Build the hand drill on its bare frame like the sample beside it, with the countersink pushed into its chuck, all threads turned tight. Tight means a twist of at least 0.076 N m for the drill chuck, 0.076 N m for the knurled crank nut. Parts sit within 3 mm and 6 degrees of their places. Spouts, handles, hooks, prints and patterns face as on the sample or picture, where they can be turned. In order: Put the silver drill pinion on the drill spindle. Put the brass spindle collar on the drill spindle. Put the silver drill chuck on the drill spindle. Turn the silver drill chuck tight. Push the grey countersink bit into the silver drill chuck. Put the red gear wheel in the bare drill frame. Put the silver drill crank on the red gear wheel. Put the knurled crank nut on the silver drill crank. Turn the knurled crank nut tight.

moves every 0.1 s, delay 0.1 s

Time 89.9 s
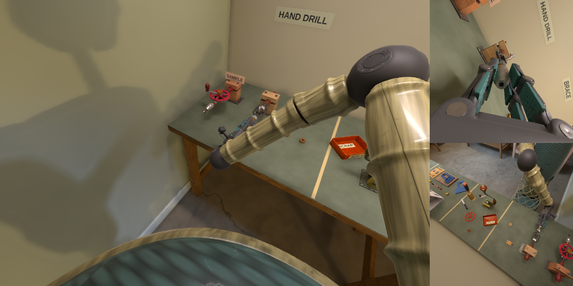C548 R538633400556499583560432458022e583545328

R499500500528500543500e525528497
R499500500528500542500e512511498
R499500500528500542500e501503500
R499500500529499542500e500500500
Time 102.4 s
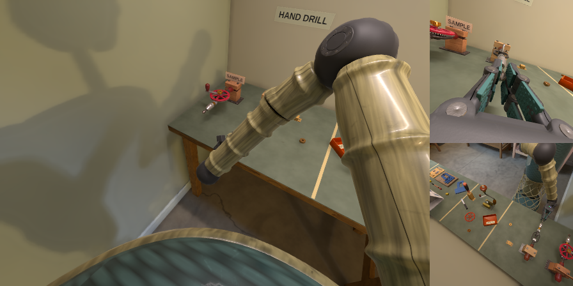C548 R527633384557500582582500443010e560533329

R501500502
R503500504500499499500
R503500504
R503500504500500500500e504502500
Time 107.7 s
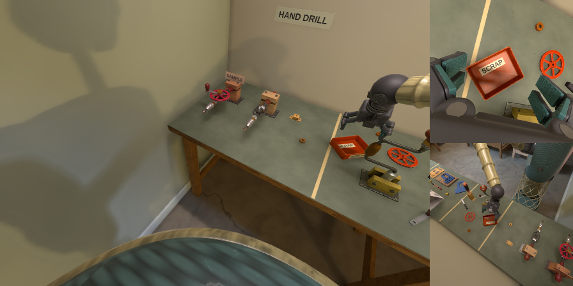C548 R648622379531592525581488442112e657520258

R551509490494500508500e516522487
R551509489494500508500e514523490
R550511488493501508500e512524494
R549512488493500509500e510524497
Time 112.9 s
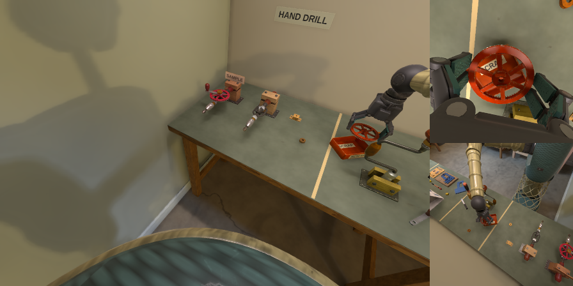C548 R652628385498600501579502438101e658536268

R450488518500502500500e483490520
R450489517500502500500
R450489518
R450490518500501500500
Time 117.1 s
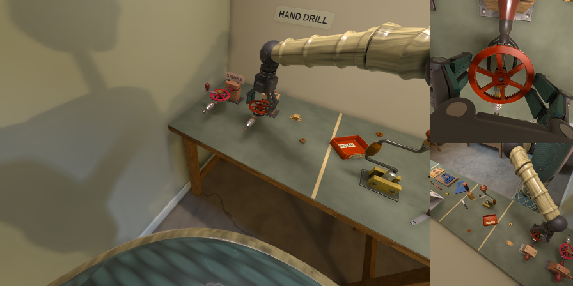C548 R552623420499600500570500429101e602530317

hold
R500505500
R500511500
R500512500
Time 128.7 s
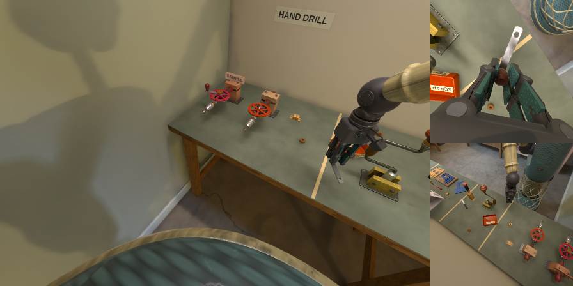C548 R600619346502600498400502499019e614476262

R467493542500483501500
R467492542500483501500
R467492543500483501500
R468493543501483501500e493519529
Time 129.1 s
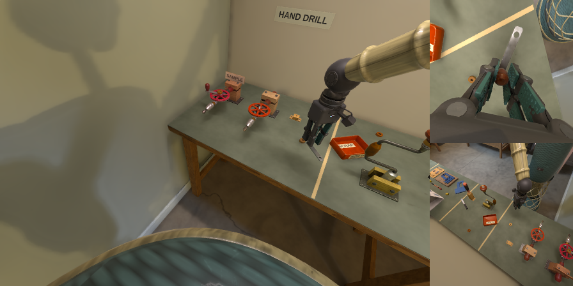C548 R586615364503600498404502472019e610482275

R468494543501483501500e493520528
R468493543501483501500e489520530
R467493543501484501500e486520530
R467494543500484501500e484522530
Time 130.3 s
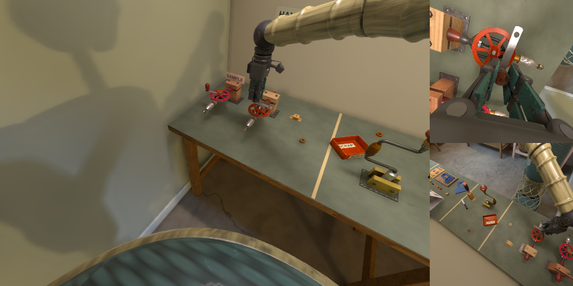C548 R542607420500600499451499413019e586514315

R489503514501491500500
R495505506501494500500
R499509501
R500510500
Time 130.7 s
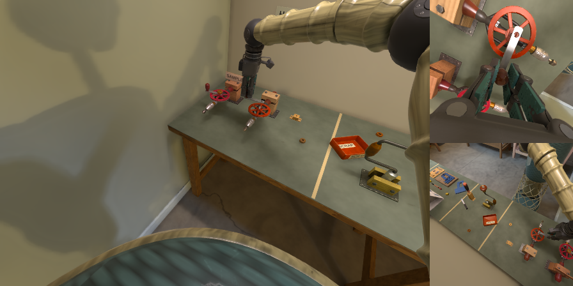C548 R537609427500600500465500407019e581520320

R500507500
hold
hold
hold
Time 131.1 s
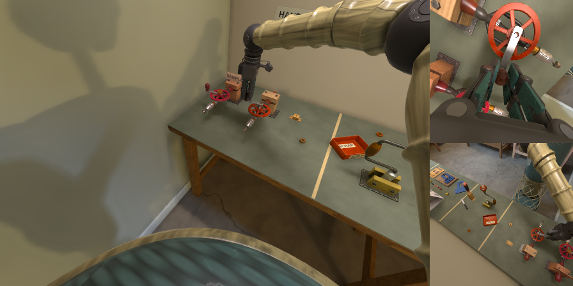C548 R537612427500600500465500406019e581521320

R499501500
R499503499
R500504499500499500500
R500504500
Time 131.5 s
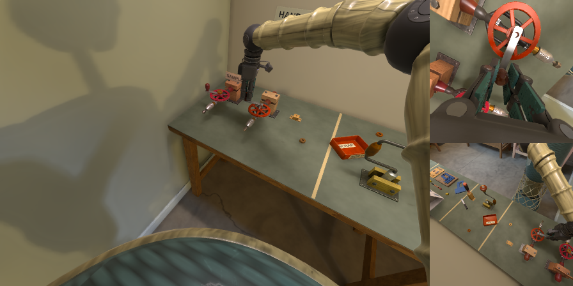C548 R536613427500600500465500406019e580521320

R500505500
R500504500e502505502
R500502499
hold
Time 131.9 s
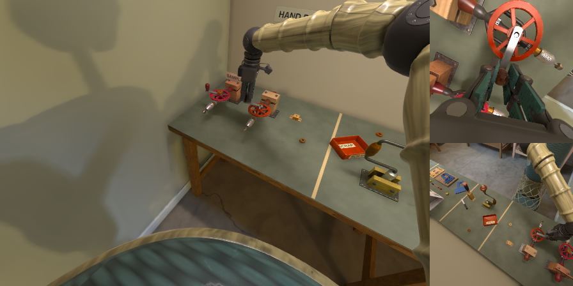C548 R536615427500600500466500406019e581522321

hold
hold
R502500499
R502500500
hold
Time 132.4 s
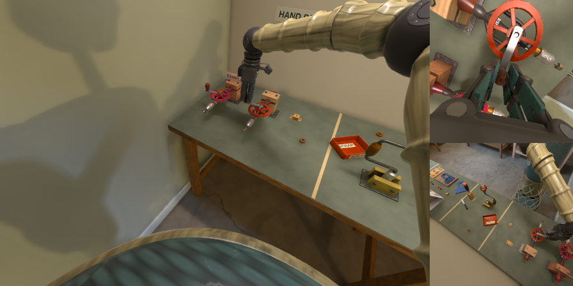C548 R537615427500600501466500406019e582522321

R501501501
R500501502
R499501501
R498500501500500500500
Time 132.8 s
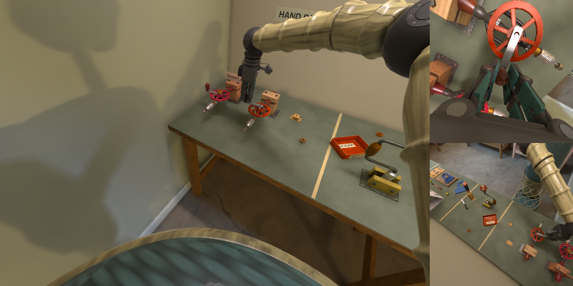C548 R537615428500600500465500406019e581523321

R498500500
R498500499
R499499498
R500499497
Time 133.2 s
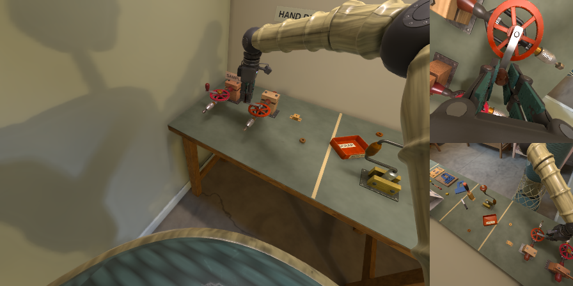C548 R536615428500600500465500406019e581523321

R501499498
R502500499
R502500500
R502500500
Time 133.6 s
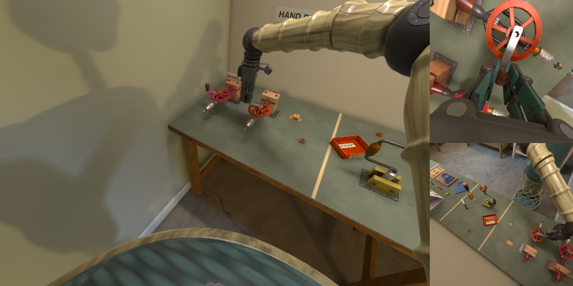C548 R536615427500600500465500406019e581522321

R501500501
R499500501
R498501501
R499502500
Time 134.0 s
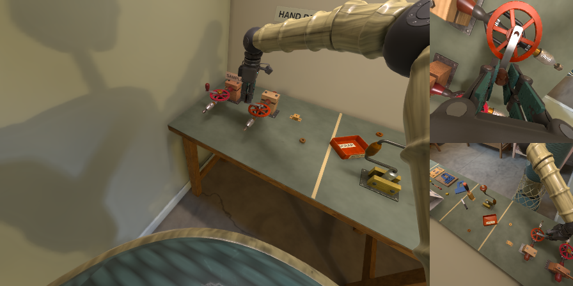C548 R537615427500600500465500406019e581522321

hold
hold
R500501500
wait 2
R501500499
R502500499
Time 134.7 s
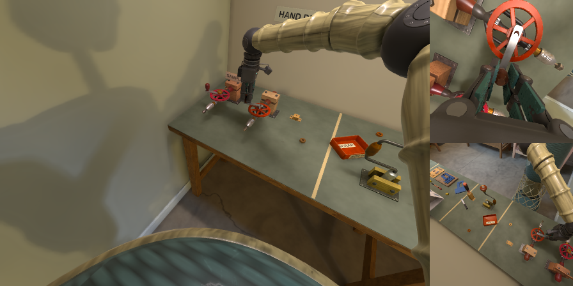C548 R536615427500600500465500406018e581523321

R502500500
R501500502
R499500503
R498500502
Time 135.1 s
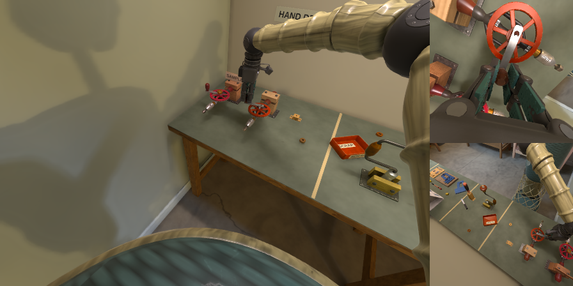C548 R537615428500600500465500406018e581523321

R497500501
R497500500
R497500499
R498499498
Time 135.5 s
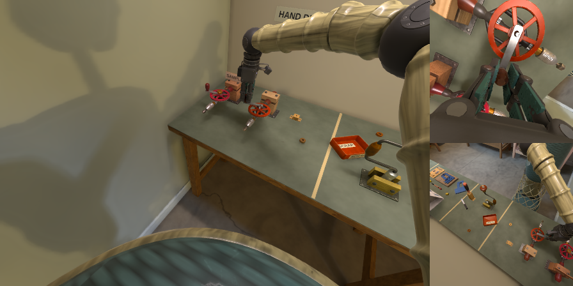C548 R536615428500600500465500406018e580523322

R500499497
R501499497
R502500497
R502500498
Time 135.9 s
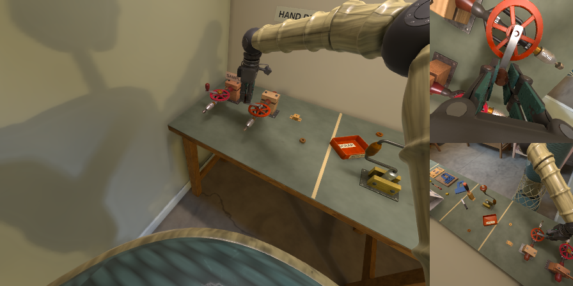C548 R536615427500600500465500406018e581522321

R502499500
R502500501
R500500502
hold
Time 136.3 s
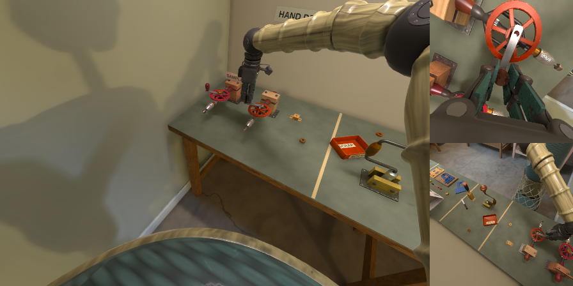C548 R537615427500600500465500406018e581522321

R498501501
R499502500
hold
hold
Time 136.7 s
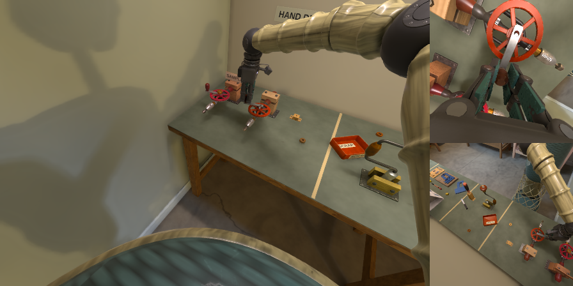C548 R536615427500600500465500406018e580523321

R500499500
R500497500
R500494500501501503500
R499492500502502504500
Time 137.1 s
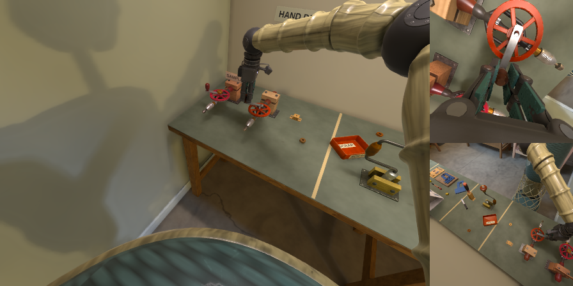C548 R536615427499600500465500406018e581522321

R500494500
hold
hold
hold
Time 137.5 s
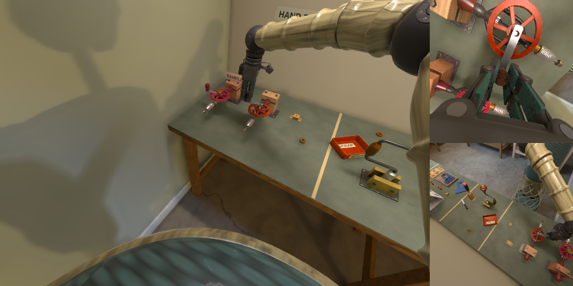C548 R536613427496600502464500407018e583521320

hold
hold
R500500499
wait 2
R500500500
hold
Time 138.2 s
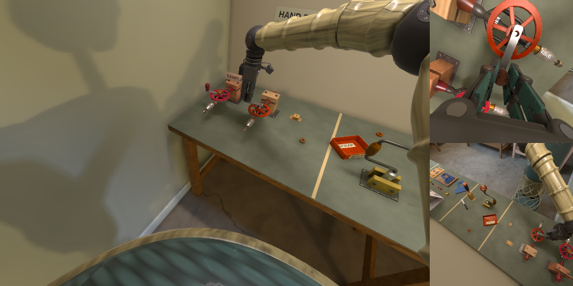C548 R536613427496600502464500407018e583521320

hold
R500501500
R500502501
R500503501
R500503500
R499503499
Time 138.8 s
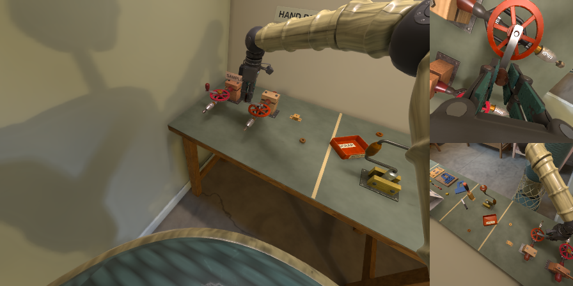C548 R536614428496600502464500407018e583522320

R499503499
R500502500
hold
hold
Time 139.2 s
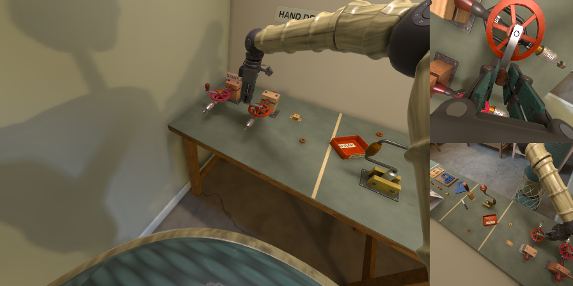C548 R536615428496600502464500407018e583522320

hold
R500502500
R500505500
R499505500
R499504500e504504501
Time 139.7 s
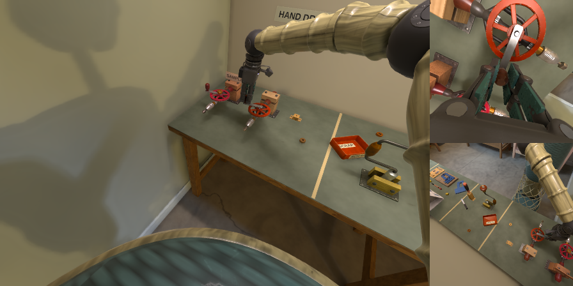C548 R536617428496600502464500407018e583523321

R500503499e505504501
R501503500e503502499
R500501500e500501500
Re500500500
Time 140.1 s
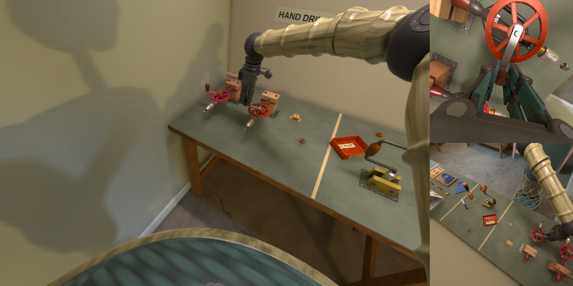C548 R536619428496600502464500407018e584525321

hold
hold
R500500500500500501521
hold
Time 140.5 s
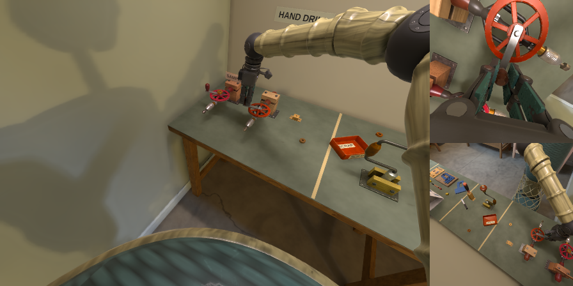C548 R536619428496600502464500407018e584525321

hold
hold
R500498500
R500489500
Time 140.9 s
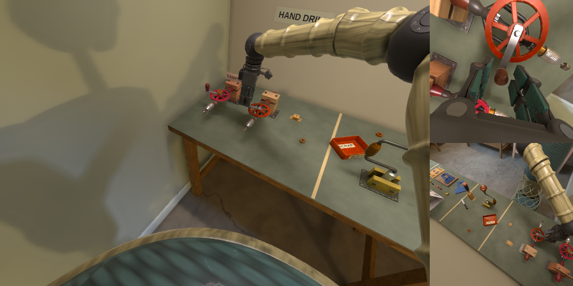C548 R536619428495600502464500407039e585525321

R500480500
R502478499500498499500
R505483498500497499500
R516489495500494499500
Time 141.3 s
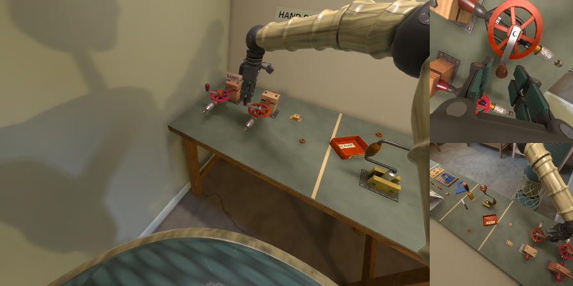C548 R537612428496600502465500406040e584522320

R528493491500490499524
R539499486499487499500
R545505482499485499500
R546511479499485499500e540500482
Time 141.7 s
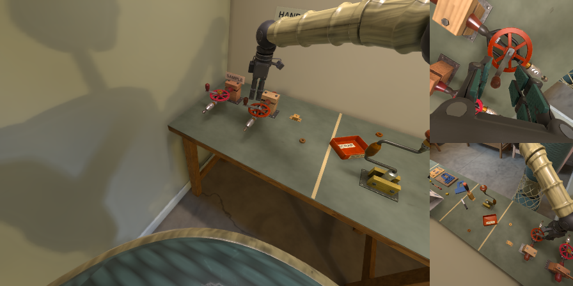C548 R548609424498600501478501402051e592518316

R544514476500485499500e541502482
R541517473500485499500e539501480
R539519472499486499500e536501479
R538520471499486499500e535504480
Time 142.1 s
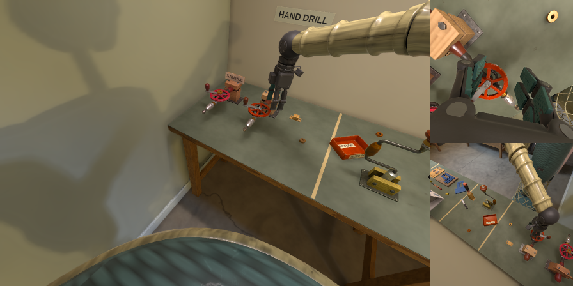C548 R567615413499600501502501400064e610518307

R538521471499486499500
R538520472500486500500
R537519474500486500500
R534517476499488499500e529508480
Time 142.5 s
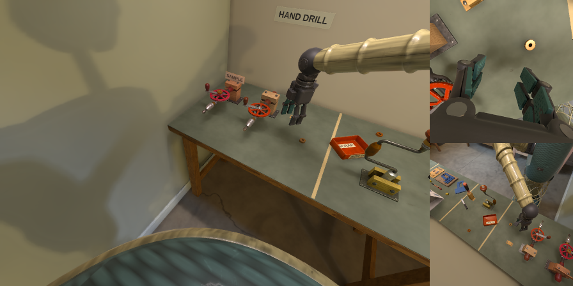C548 R584624401499600501523501403064e625520297

R529516480499489499500
R522514485500491500500
R515512490500493500500
R507511495
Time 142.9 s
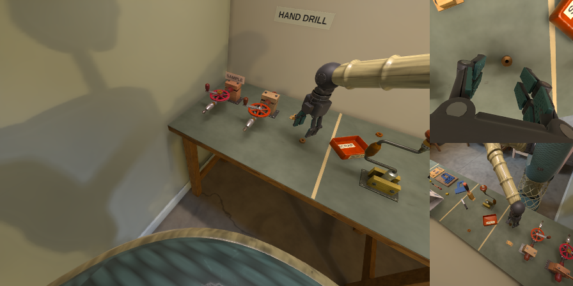C548 R598632392500600500540500408064e636523289

R502511499499498500500
R500508500
hold
hold
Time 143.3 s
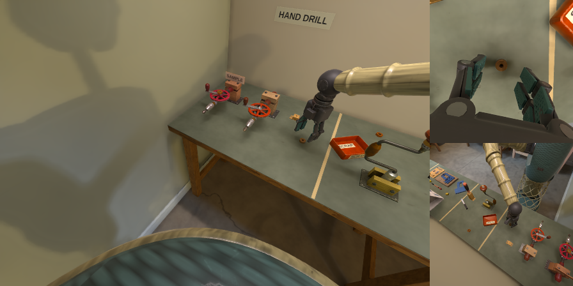C548 R600636390500600500544500410064e638526289

hold
hold
hold
R501510501501500500478
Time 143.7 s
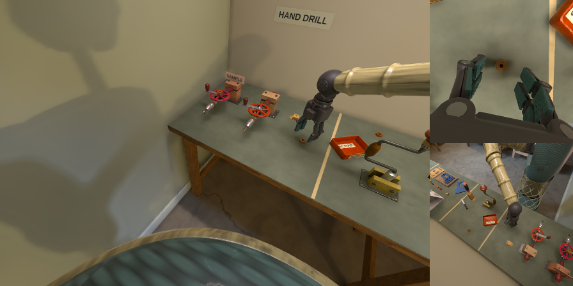C548 R600636390500600500543500410064e638526289

R501521501
R501525501e501514506
R500521501e501513506
R500512500e500507504
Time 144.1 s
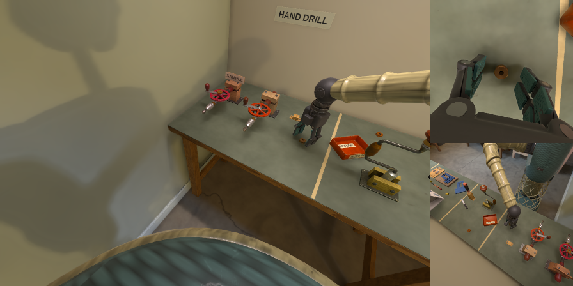C548 R600644391500600500543500410059e638529291

Re500501501
hold
R500500499500500500460
R500500500500500500460
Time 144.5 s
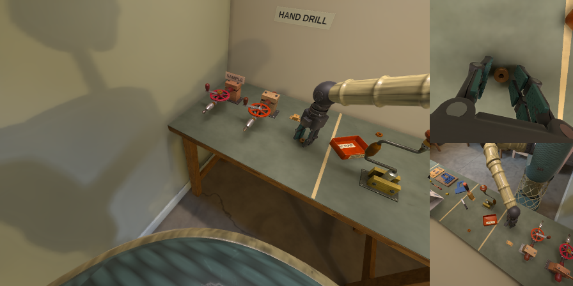C548 R600646391500600500543500410038e638531292

R499499500500500499470
hold
R499500500500500500500
R500500500
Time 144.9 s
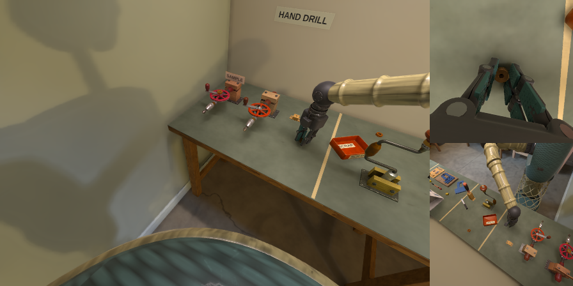C548 R600646391501600500544500410021e638530292

hold
hold
hold
hold
R499492501500499500500
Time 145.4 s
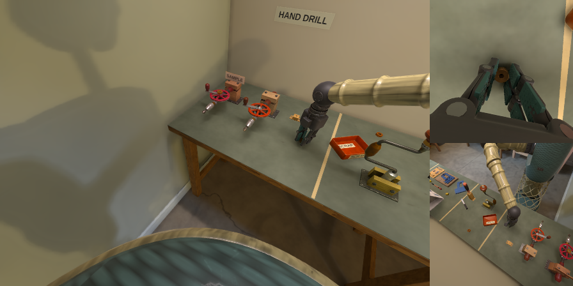C548 R600646391500600500543500410021e638531292

R495483503500498500500
R485476509500495500500
R475473515500491500500e488494508
R467471520500489500500e483495513
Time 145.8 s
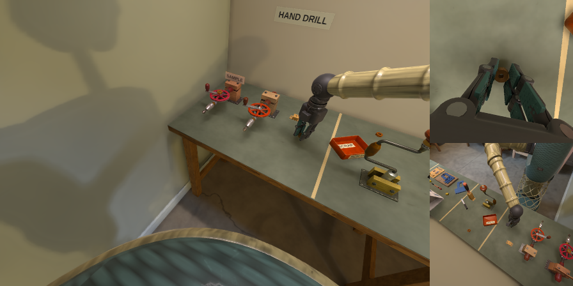C548 R596639394500600501549501413021e636528293

R463469522500488500500e479495516
R462467522500488500500
R463467522500488500500
R462469523500488500500
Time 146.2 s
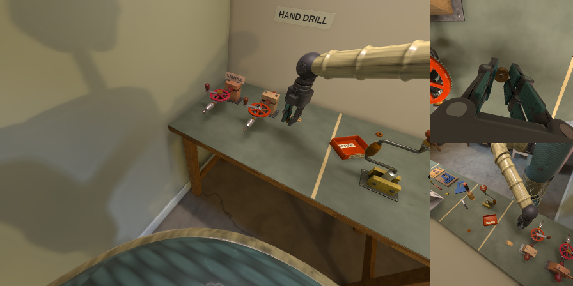C548 R580625403500600500564500423021e627525299

R460472524501488500500e472498519
R460478524501489500500e472502520
R463484523500491500500e471504520
R468489520500492500500e473505518
